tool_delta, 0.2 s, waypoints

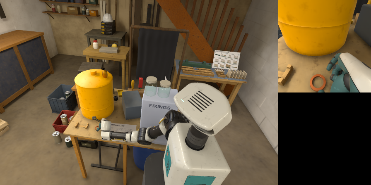R -290 1015 912, -53 84 11, 21 0 98, 32, tips 16 15 108, 16 79 109, 6 44 74, -10 40 66, -22 39 60. Base. Camera 1038, 3 57 82, 100 -5 0

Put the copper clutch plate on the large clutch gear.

R500499508500500500501t500500500i499500500m500500500r500500500l500500500 B500500500
